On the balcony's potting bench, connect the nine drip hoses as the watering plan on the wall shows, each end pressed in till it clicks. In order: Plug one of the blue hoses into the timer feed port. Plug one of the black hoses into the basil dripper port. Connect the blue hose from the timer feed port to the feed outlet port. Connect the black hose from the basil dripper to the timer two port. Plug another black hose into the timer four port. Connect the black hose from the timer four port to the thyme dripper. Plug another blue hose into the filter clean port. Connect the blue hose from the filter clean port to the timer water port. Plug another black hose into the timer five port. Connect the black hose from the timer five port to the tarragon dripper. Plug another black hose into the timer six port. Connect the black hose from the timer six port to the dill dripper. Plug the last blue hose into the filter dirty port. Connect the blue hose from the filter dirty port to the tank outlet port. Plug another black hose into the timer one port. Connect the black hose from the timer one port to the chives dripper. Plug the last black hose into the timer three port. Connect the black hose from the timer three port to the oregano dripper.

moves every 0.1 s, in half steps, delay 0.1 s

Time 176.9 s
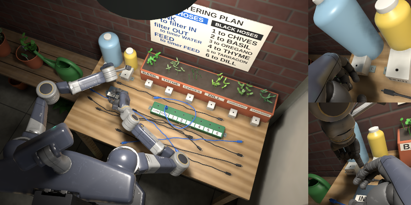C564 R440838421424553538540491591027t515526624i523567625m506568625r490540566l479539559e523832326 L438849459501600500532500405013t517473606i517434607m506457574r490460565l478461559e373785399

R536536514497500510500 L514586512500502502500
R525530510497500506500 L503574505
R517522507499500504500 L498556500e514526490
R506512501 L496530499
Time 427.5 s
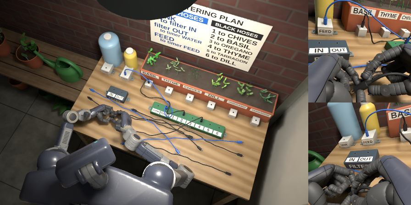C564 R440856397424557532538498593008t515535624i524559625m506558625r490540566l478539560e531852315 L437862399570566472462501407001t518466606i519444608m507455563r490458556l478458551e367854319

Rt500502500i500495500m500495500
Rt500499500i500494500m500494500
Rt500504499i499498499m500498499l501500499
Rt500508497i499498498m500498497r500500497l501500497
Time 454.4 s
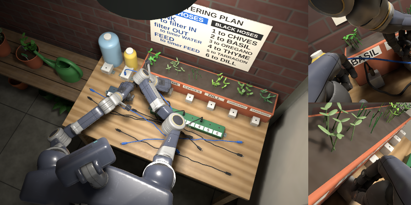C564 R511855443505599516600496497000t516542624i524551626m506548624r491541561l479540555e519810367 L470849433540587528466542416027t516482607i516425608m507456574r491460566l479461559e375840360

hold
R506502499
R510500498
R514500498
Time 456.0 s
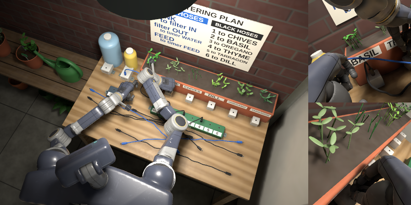C564 R516854444505599516600496497000t516541625i524551625m506545622r491541561l479540555e522810367 L470849433540587528466542416027t516482607i516425608m507456574r491460566l479461559e375840360

R509512497t499504498
R509516497t499504499
R507520497r499500501
Rt499504499
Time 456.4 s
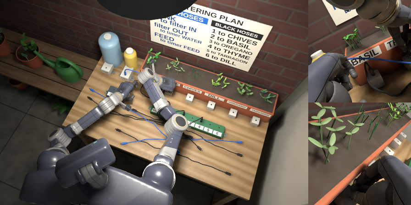C564 R517854444505599516600496497000t516541625i524550625m506544622r490541561l479540556e523810366 L470849433540587528466543416027t516482607i516425608m507456574r491460566l479461559e375840360

hold
L502500500
hold
R502520498t499505498
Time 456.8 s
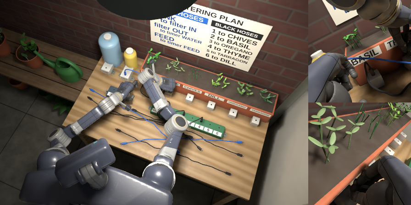C564 R517855444505599516600496497000t516541625i524550625m505544621r490541562l478540556e522810366 L470849433540587528466543416027t516482607i516425608m507456574r491460566l479461559e375840360

R502530498e496504499
R505540497t499506498r500500499l501500499
R507540497
hold
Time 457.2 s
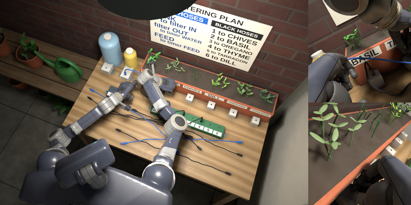C564 R517857444505598517600495497000t517541624i524550625m505540619r490541562l479540556e522810367 L469849433540587528466543416027t516482607i516425608m507456574r491460566l479461559e375840360

R505528497
hold
hold
hold
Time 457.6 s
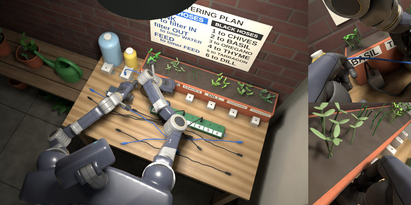C564 R517858444505599516600495497000t517541624i524551625m505540619r490541561l479540555e522811367 L470849433540587528466543416027t516482607i516425608m507456574r491460566l479461559e375840360

hold
R505510497
R502502498
R502496498
R503490496
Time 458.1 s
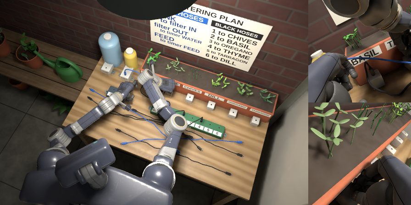C564 R516857444505599516600496497000t517542624i524552625m505541620r490541561l479540555e522810367 L470849433540587528466542416027t516482607i516425608m507456574r491460566l479461559e375840360

hold
hold
hold
hold
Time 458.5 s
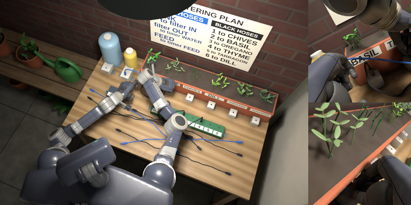C564 R516857444504599515600496497000t517543624i524552626m505543621r490541561l479540555e522810367 L470849434540587528466542416027t516482607i516425608m507456574r491460566l479461559e375840360

R502496498t498501499i499498499m501507503
R500498498t498494500i500504500m501514504r500500502l500500502
R500496498t498487500i500511500m501521504
R502494498t498486501i500513500m501522505r500500502
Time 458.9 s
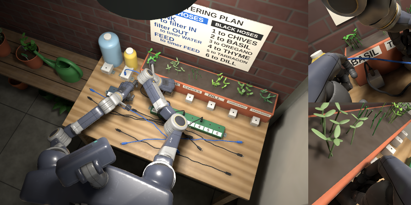C564 R516857444504599516600496497000t517541624i525555626m506546621r490541562l479540556e522810367 L470849433540587528466542416027t516482607i516425608m507456574r491460566l479461559e375840360

R507492497i500511500m501522505r500500502l500500502
R513490496i499509499m501521505r500500502
R517490495i498507500m501521505r500500502
R509496495i499503500m501514503l500499501
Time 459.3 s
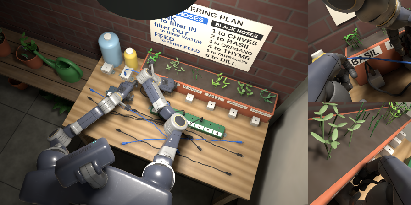C564 R516855443505599516600496497024t515528625i524567625m506568625r490541565l478540559e522810367 L470849433540587528466543416027t516482607i516425608m507456574r491460566l479461559e375840360

Rm500498500r500499501
Rm500492499l501499501
Ri501500500m500491499
Ri500499500
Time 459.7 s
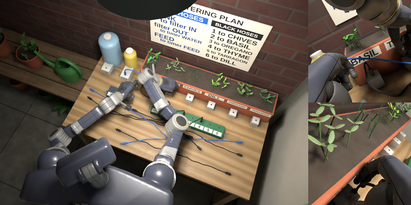C564 R517855443505599516600496496026t515528625i523569625m507569626r490540566l479539560e523810366 L470849433540587528466542416027t516482607i516425608m507456574r491460566l479461559e375840360

R500498498i500498500
hold
Rt500499499i501500500m500501500 Lt501495500i501505500
Ri501500500
Rt500499500
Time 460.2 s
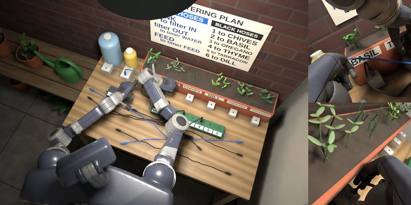C564 R517855443505599516600496496024t515528624i523567625m507566625r490540566l479539560e523810366 L470849433540587528466542416023t517480607i517427608m507456574r491460566l479461559e375840360

hold
hold
Lt499503499i500501499
R501494496i501500501 L500494498t499502499i500502499m500500498r500500498l500500498
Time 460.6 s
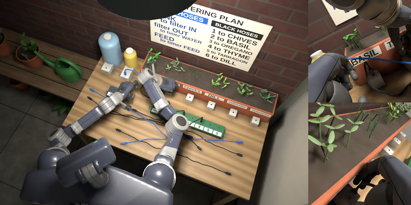C564 R517855443505599516600496496025t515527625i524567625m507567625r490540566l479539560e523810366 L470849433540587528466542416019t517477607i517429608m507456574r491460566l479461559e375840360

R501474496 L500478498t500503500i500501500m499500500r499500500l501500500
R499452494 L500458498t500500499i500502500m500500499r500500499l500500499
R493436483 L498446498t501497501i500499501m500500501r500500501l500500501
R490434474i499500499e514476502 L498442498t500498500i500501500m500501500
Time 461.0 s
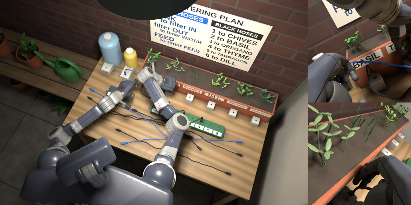C564 R517849443505599516600496497025t515527625i524567626m507567625r490540566l479539560e524808367 L470844434540587528466542416021t517480606i517431607m506456573r490460565l479461559e375838362

R490444472e514476502 L500450498t500498500i500499500m500500501
R491460476 L501464496t500499500
R496478487 L501482496
hold
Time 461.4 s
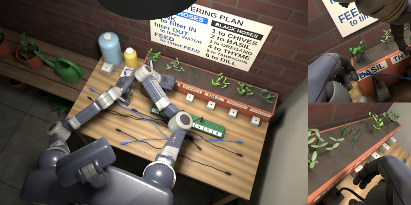C564 R515837438505599516600496497025t515527625i524567625m507567625r490540566l479539560e527804367 L470834433540587528466542416018t517477606i517431607m506456574r490460566l479461559e375833367

hold
hold
R501500496
hold
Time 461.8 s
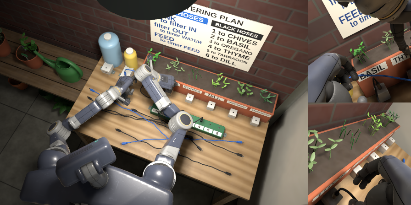C564 R514836437505599516600496497025t515527625i524567625m507567625r490540566l479539560e527804367 L470833433540587528466542416018t517476607i517430607m506456574r490460566l479461559e375833367

hold
hold
hold
hold
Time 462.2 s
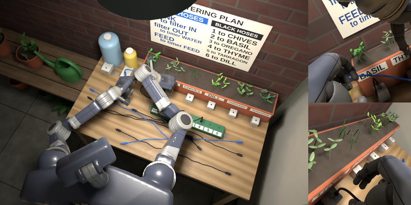C564 R514837437505599516600496497025t515527625i524567625m507567625r490540566l479539560e527804367 L470833433540587528466542416018t517476607i517430607m506456574r490460566l479461559e375833367

hold
L500498498
hold
hold
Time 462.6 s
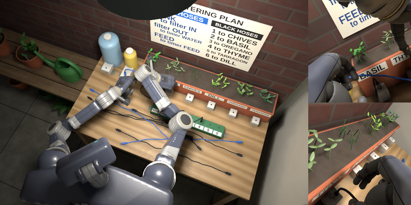C564 R514837437505599516600496497025t515527625i524567625m507567625r490540566l479539560e527804367 L470833433540587528466542416018t517476607i517430607m506456574r490460566l479461559e375833367

hold
hold
hold
hold
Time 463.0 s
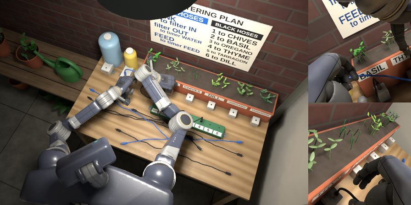C564 R514837437505599516600496497025t515527625i524567625m507567625r490540566l479539560e527804367 L470833433540587528466542416018t517476607i517430607m506456574r490460566l479461559e375833367

hold
hold
hold
hold
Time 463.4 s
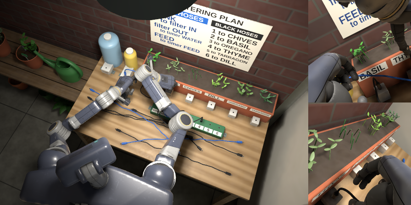C564 R514837437505599516600496497025t515527625i524567625m507567625r490540566l479539560e527804367 L470833433540587528466542416018t517476607i517430607m506456574r490460566l479461559e375833367

hold
R496498497502500500500t500499500m500501500 L496498499t500499500
R478496497508494503500i500501500 L475498504497502504500t500495500i500505501
R457496493511484508500 L452498511495502509500t500499500i500501500e467478505
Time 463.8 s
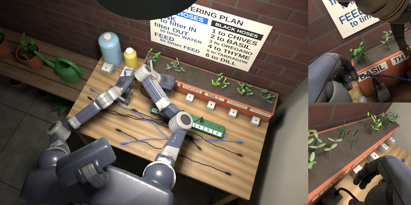C564 R514837437504598517600496497026t515526625i524567625m507567625r490540566l479539560e528805367 L469833434540588528465542416018t517476607i517430607m506456574r490460566l479461559e373832367

R440496493515478510500t500499500 L435498514494502513500t500498499i500502499m500500498r500500499l500500499e457470504
R432496492519476511500 L422496518492504515500t500499500i500502500m500501500r500500501l501500500
R431496491520474513500 L418496520490504515500t500500499i500502500r499500500
R430496493520474513500 L418498520490504515500t500500499i500502500m500500498r500500498l500500499
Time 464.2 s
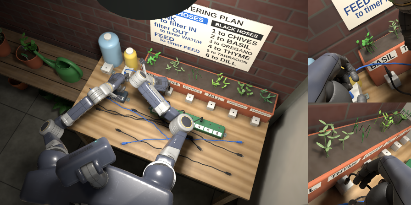C564 R502836437494596527599503512028t515525625i524568625m507568625r490540566l479539560e529808365 L456833437532592523461535415014t517473606i517433607m506456573r490460565l479461559e366827367

R432496494520474513500e501520492 L420498520492504515500t501500500m500499500r499500500l500500501
R430498493520474513500e503518492 L420496520492502515500t500498500i500502499m500500499r500500499l500500499
R432498494518474513500 L420496520492502515500t500500501i500501500m500500502r500500501l500500501e468466499
R432496494518474513500 L420498520490504515500t500499500i500502500m500500499r500500499l500500499e470466497
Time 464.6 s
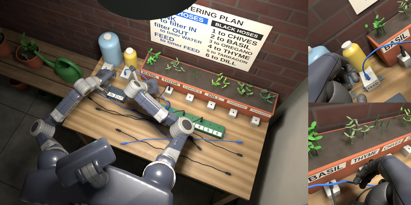C564 R485835436478590539594509532028t515525625i524568625m507568625r490540566l479539560e529813363 L437833441522596515455524414012t517473606i518435607m506456573r490460565l479461559e357822366

R432496494520474513500 L420504518490504515500i500500501m500500501r500500501l500500501e476472498
R432498494520474513500 L420510518492504515500t500499500
R432496494520474513500 L424522519492504515500i500499500
R432496494521474511500 L431534518492502513500
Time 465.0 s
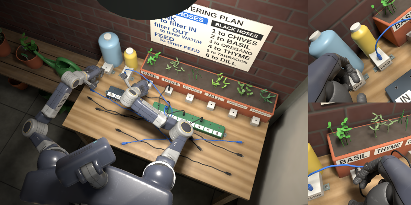C564 R469834435461581545585512552028t515525625i524568625m507568625r490540566l479539560e529818361 L419834445512599507451512414010t517472606i518436608m506457574r490460566l478461559e351816365

R432500494521474511500e498518490 L443552514494502511500
R432502496520474513500e498518490 L454566511497502510500
R432510496520474513500e496524485 L467572507497502508500
R432520494520474513500e495530483 L477574505497500506500
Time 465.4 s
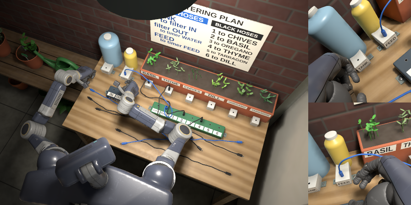C564 R453834434445569547572510569028t515525625i524568625m507568625r490540566l479539560e528823359 L405846449504600502448504415011t517471606i518435608m506457574r490460566l478461560e350817362

R434532496520474513500e493534479 L484574502499500504500
R436544496518474513500e489536478 L490570500499500504500
R446544496515478510500e489532480 L496558499500500502500
R462538496511486508500e490524484 L500544498
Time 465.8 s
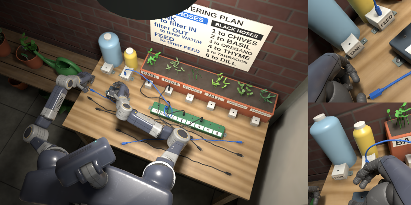C564 R435842433428555543554504584028t515525625i524568625m507568625r490540566l479539560e525831353 L400864450500600500448500415011t517471606i518435608m506457574r490460566l478461560e352824359

R482522497507492505500 L502522498
hold
hold
hold
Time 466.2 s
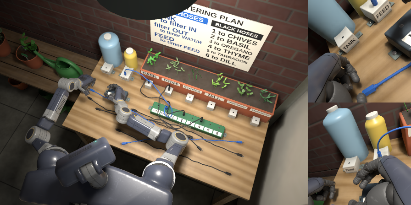C564 R431846433425551541549502587028t515525625i524568625m507568625r490540566l479539560e525833352 L400869450500600500448500415011t517471606i518435608m506457574r490460566l478461560e353826358

hold
hold
R502498498
R504498499 L502496498
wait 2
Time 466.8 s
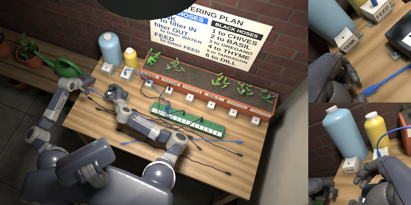C564 R432846433425551541549502587028t515525625i524568625m507568625r490540566l479539560e525833352 L400868450500600500448500415011t517471606i518435608m506457574r490460566l478461560e352826358

hold
L501510496
L501522496
L501526496500498500500
L501522496
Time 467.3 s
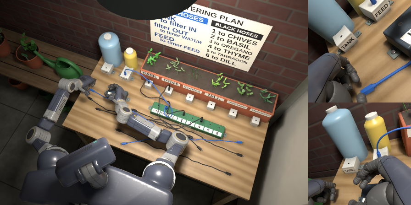C564 R432846433425551541549502587028t515525625i524568625m507568625r490540566l479539560e525833352 L400871450500600500448500415011t517471606i518435608m506457574r490460566l478461560e353827358

L500520498
L500516498
L503510496
hold
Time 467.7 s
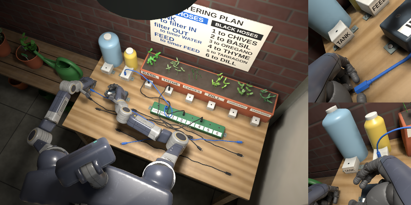C564 R432846433425551541549502587028t515525625i524568625m507568625r490540566l479539560e525833352 L400876450500600500448500414011t517471606i518435608m506457574r490460566l478461560e354829357

hold
Lt500496501i500503501
Lt500495500i500504500
Li500504500
Li500505501
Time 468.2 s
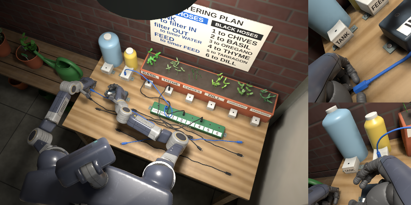C564 R432846433425551541549502587028t515525625i524568625m507568625r490540566l479539560e525833352 L400876450500600500448500414007t517469607i518437608m506457574r490460566l478461560e354829357

hold
Lt500501500i500505500
Li500501499
Lt501498498i501502498m500500497r500500497l501500497
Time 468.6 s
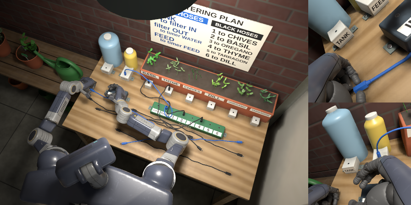C564 R432846433425551541549502587028t515525625i524568625m507568625r490540566l479539560e525833352 L400876450501600500448500414004t517467606i518441608m506457574r490460566l478461560e354829357

Lt501497498
Lt501496498i501503499m500500497r500500497
Lt500497499m500500497r500500497l501500497
Lm500500497
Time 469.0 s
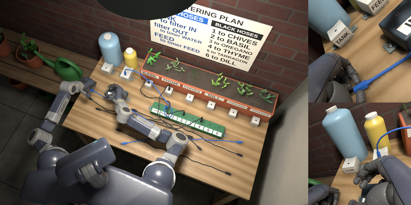C564 R432846433425551541549502587028t515525625i524568625m507568625r490540566l479539560e525833352 L400876450500600500449500414002t518466605i519441607m506457571r490460563l479461557e354829357

Lm500500497r500500497
R500498498 L502496498t500496499i500504499m500500497r500499497l500499498
R496500501 L505482497496500497500t500494498i500506498m500500497e497486510
R491502503 L507464495493500491500m500500497r500499498l500499498e494482511
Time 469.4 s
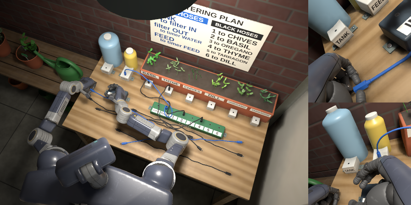C564 R432846433425551541549502587028t515525625i524568625m507568625r490540566l479539560e525833352 L400876450500600500449500414002t518466606i519441607m507457567r490460560l479461554e354829357

R489502504 L513460494489500480500t501493497i501507497r500499498l500499498e500486512
R489502504 L517466493484500471500m500499498
R489504504 L520472491481500469500
R491504505 L520474491481500469500m500499499r499499499l500499499
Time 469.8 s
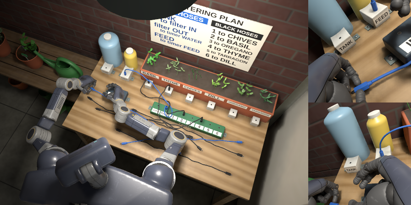C564 R429846435425551541549502587028t515525625i524568625m507568625r490540566l479539560e522832353 L403869448514599491449500414001t518465606i518443608m507456564r490459557l479459552e354826359

R491502507 L520480491482500471500
R489502504 L518488491484500473500
R489502504 L518494491484500473500
R489502504 L518494491484500473500
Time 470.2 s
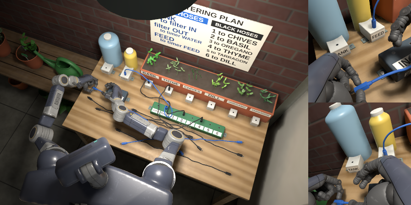C564 R426848436425551541549502587028t515525625i524568625m507568625r490540566l479539560e520832354 L408865446536591478448500414001t518465606i518443608m507455563r490458556l478458551e356827361

R489504504 L518494491484500473500
R489504504 L518496491484500473500
R491502505500502500500 L518496491484500473500
R491502505 L518494491484500475500
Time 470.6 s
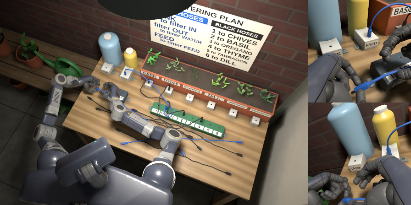C564 R424849438425551541549502587028t515525625i524568625m507568625r490540566l479539560e517832356 L412863444554578468448500414001t518465606i518443608m507455563r490458556l478458551e360828363

R489504504 L516494490485500478500
R491504505 L513496492489500482500
R494500501 L509498495494500489500
hold
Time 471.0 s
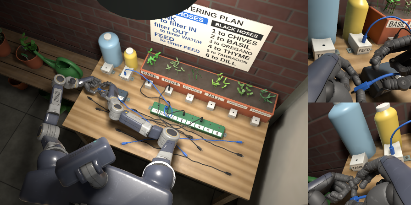C564 R421850439425552542550502587028t515525625i524568625m507568625r490540566l479539560e514831357 L416862443566563460448500414001t518465606i518443608m507455563r490458556l478458551e364829364

L503498496
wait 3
Rl500501499
L503500496
hold
